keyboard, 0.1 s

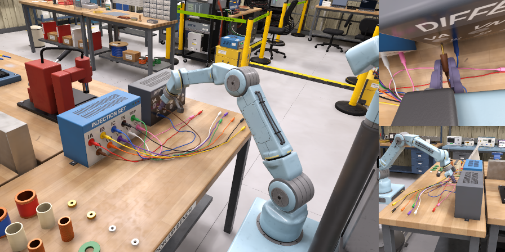R -95 601 1218, -43 86 26, 51 0 86, 11. Camera 1596, 3 50 87, 100 -6 0

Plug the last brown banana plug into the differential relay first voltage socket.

> a2 w1 x11
